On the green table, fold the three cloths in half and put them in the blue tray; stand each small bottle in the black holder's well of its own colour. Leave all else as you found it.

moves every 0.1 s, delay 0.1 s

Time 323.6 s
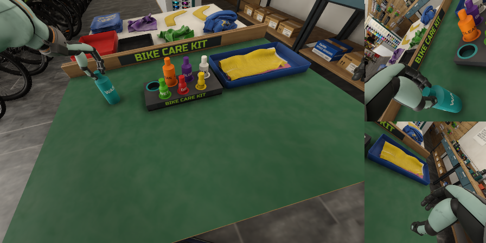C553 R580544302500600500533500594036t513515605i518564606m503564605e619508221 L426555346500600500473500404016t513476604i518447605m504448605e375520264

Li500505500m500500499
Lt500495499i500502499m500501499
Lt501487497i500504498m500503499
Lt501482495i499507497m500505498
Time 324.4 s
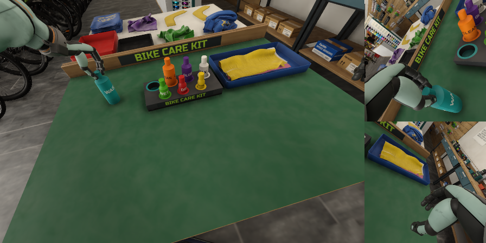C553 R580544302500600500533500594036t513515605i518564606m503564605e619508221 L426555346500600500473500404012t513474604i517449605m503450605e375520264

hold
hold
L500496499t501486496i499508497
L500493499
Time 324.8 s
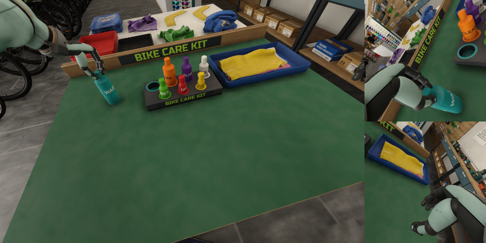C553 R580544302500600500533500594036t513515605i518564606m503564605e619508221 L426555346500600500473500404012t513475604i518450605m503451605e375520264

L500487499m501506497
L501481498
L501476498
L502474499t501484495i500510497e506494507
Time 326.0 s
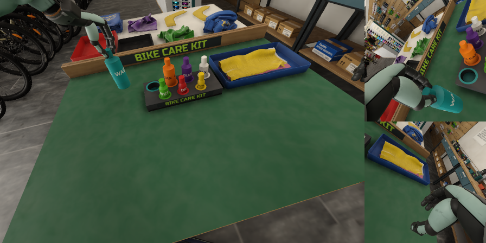C553 R580544302500600500533500594036t513515605i518564606m503564605e619508221 L442540350499600500473500404011t513474604i518450605m503451605e385518277

L531498505501500500500
L531498505
L530500505
L527502504
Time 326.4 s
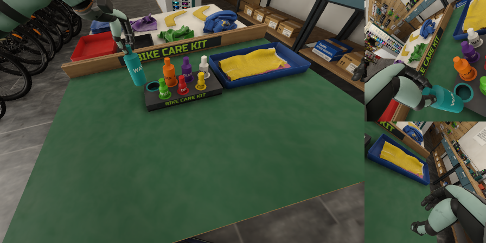C553 R580544302500600500533500594036t513515605i518564606m503564605e619508221 L456540353499600501473500404011t513474604i518450605m503451605e394518285

L517505503
L507508500
L501507499
L499503499
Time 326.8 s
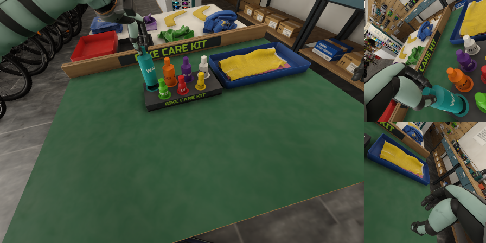C553 R580544302500600500533500594036t513515605i518564606m503564605e619508221 L464543354499600501473501404011t513474604i518450605m503451605e399519289

L500501498
L500499498m501508496
hold
hold
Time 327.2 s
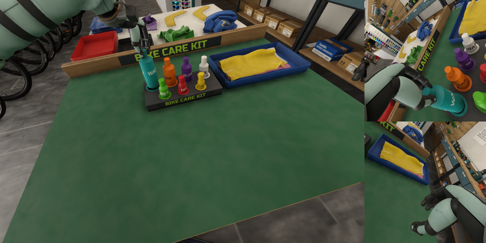C553 R580544302500600500533500594036t513515605i518564606m503564605e619508221 L464545354499600501473501404011t513474604i518450605m503451605e398520290

hold
hold
L500499499
L500500499501500500500
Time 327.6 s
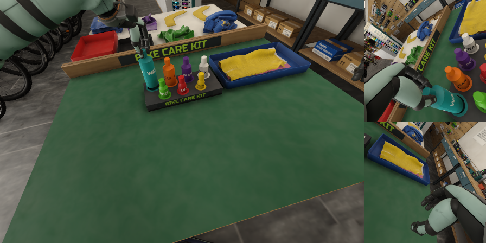C553 R580544302500600500533500594036t513515605i518564606m503564605e619508221 L464545354500600501473501404011t513474604i518450605m504451605e398520289

L500500499
L500500499
L500500499
L500501499
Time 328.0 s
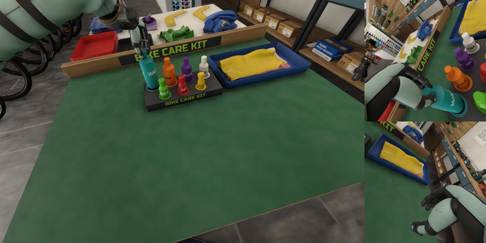C553 R580544302500600500533500594036t513515605i518564606m503564605e619508221 L464546354500600502473501404011t513474604i518450605m504451605e398520289

L500502498
L500503498
L500504499
L500505499
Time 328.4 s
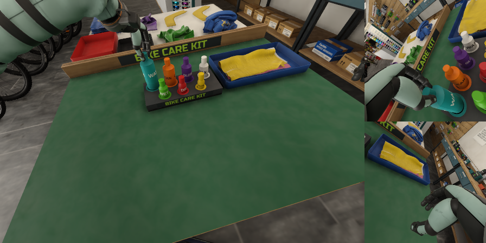C553 R580544302500600500533500594036t513515605i518564606m503564605e619508221 L464548354499600502473501404011t513474604i518450605m504451605e398521289

L500505499
L499504499
L499503499
L500502499
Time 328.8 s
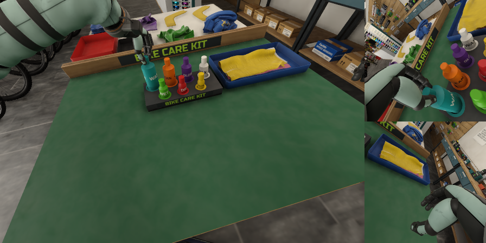C553 R580544302500600500533500594036t513515605i518564606m503564605e619508221 L464551354499600502473501404011t513474604i518450605m504451605e397522289

L500502498
L500501498
hold
L500499499
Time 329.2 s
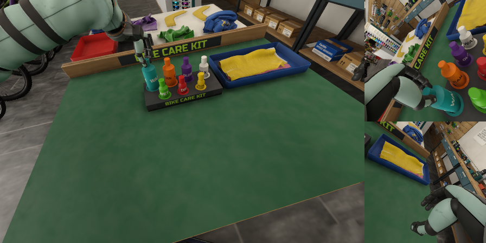C553 R580544302500600500533500594036t513515605i518564606m503564605e619508221 L464553354500600502473501404011t513474604i518450605m504451605e397523289

hold
hold
hold
Lt501492498i499505499m500504498
Lt500499500i500501500m500501500
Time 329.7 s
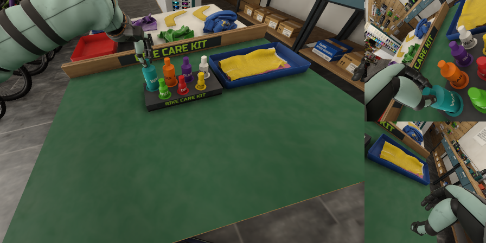C553 R580544302500600500533500594036t513515605i518564606m503564605e619508221 L464553354500600502473501404011t513474604i518450605m504451605e397523290

Lt500501500i500499500m500499500
Lt500501500i500499500m500498500
Lt500502500i500498500m500498500
Lt500502500i500497500m500497500
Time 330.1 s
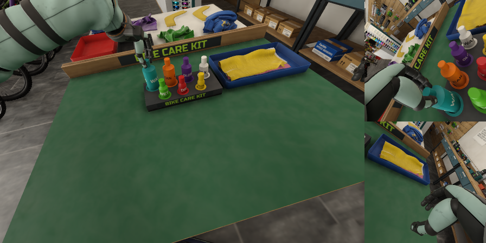C553 R580544302500600500533500594036t513515605i518564606m503564605e619508221 L464553354500600502473501404015t513477605i518448605m504449606e397523290

Lt500508500i500491500m500490500
Li500491500m500490500
Lt500505500
hold
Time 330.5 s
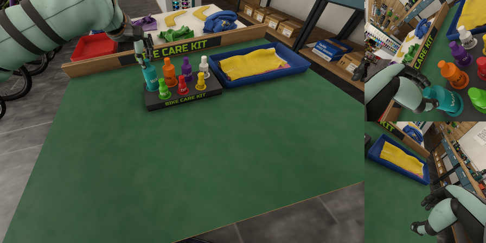C553 R580544302500600500533500594036t513515605i518564606m503564605e619508221 L464553355500600502473501404031t513483605i518440606m504440606e397523290

hold
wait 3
Rt500499500 L499496499i500499500m500499500
Rt500498500i500502500m500502500 L499493499t500501500i499498500m500498500
L500489499
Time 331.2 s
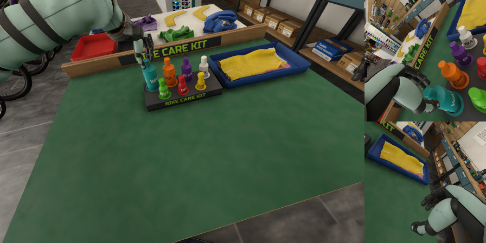C553 R580544302500600500533500594037t512515605i518564606m503564605e619508221 L464552355499600502473501404034t513484605i518438606m504438606e397523290

Rt500498500i500502500m500502500 L500485499t500502500i500498500
Rt500498500i500502500m500502500 L500481498t500502500i500498500m500498500
Rt500498500i500502500m500502500 L499478497t500502500
Rt500496500i500503500m500503500 L495481492500501500500t500504500i500496500m500496500
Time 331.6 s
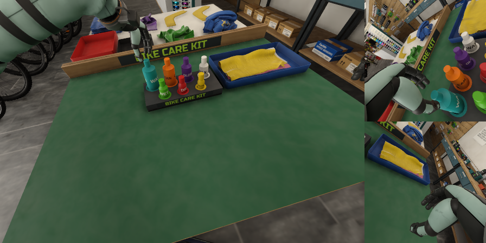C553 R580544302500600500533500594041t512512605i518566606m503567605e619508221 L464546354500600502473501404038t513486605i518435605m503435606e398521290

Rt500498500m500502500 L490485487500502500500t500502500i500498500m500498499
Rt500495500i500505500m500505500 L485489482500502500500t500505500i500495500m500495499
Rt500498500i500502500m500502500 L482492478499503500500t500502500i500498500m500498500
Rt500494500i500506500m500506500 L482494477499503500500t500507500i500493500m500493500
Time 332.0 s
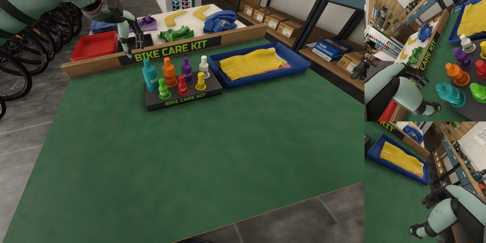C553 R580544302500600500533500594049t512509605i518571606m503571605e619508221 L459540348500600502470502405046t512490605i518431606m503431605e394518286

Rt500497500i500503500m500503500 L482494477500503500500t500502500i500498500m500498500
Rt501493500i500506500m500506500 L482494477499503500500t500507500i500494500m500494500
Rt501497500i500503500m500503500 L482494477499503500500t500503500i500498500m500498500
Rt500493500i500506500m500506500 L483493478499503500500t500508500i500493500m500493500
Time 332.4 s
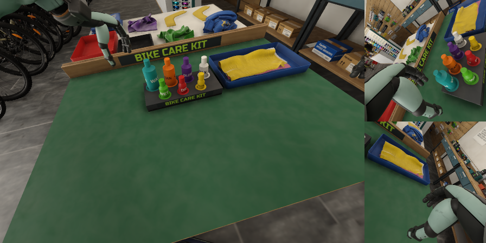C553 R580544302500600500533500594060t513503605i518576606m503576605e619508221 L452538339500600501466501406057t512495605i518426606m503426605e385517277

Rt500496500i500503500m500503500 L483494478499503500500t500503500i500497500m500497500
Rt500493500i500506500m500507500 L482494477499503500500t500507500i500493500m500493500
Rt500497500i500504500m500504500 L482493477499503500500t500503500i500496500m500496500
Rt500495499i500506499m500506500 L482493477499503500500t500508499i500492499m500492500
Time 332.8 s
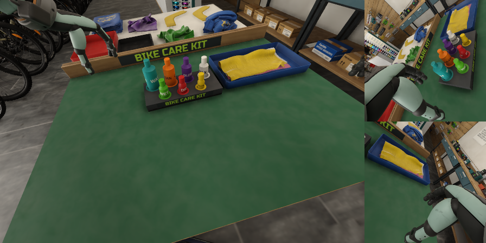C553 R580544302500600500533500594073t513496605i518582606m503582605e619508221 L444536329500600501461501408070t512502605i518419606m503420605e378516267

L483494478499503500500t500504500i500497500m500496500
Rt500495499i500504499m500505500 L485495480500503500500t501506499i500495499m500494500
Rt500498500i500501500m500502500 L488496483t501502500i500499500m500498500
Rt500497499i500502499m500503500 L491496488499501500500t500503499i500497499m500496500
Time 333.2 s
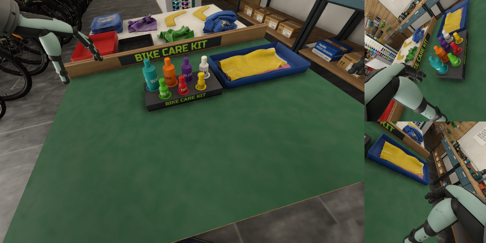C552 R580544303500600500533500594080t512491604i518588605m503587605e619508222 L437534320500600501458501409081t513508604i518413605m503413606e373515256

L495497493499501500500
L498498496
L499498498
hold
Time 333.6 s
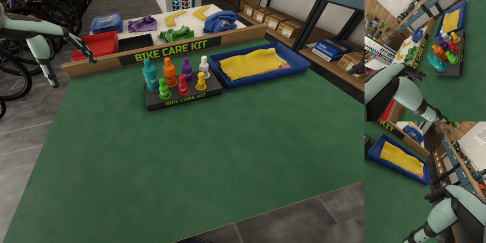C552 R580544303500600500533500594080t512489603i518586605m503589605e619508222 L435534318500600500457500410081t512510603i518412605m503410606e371514251

L500498499
hold
hold
hold
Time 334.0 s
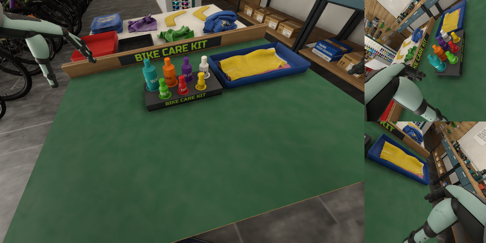C552 R580544303500600500533500594080t512489603i518586605m503590605e619508222 L435534318500600500457500410081t512511603i518412605m503410606e371514251

hold
hold
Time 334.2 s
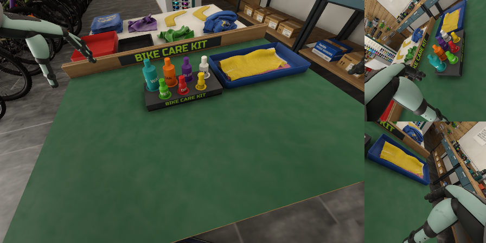C552 R580544303500600500533500594080t512489603i518586605m503590605e619508222 L435534318500600500457500410081t512511603i518412605m503410606e371514251

hold
hold
hold
hold
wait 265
done
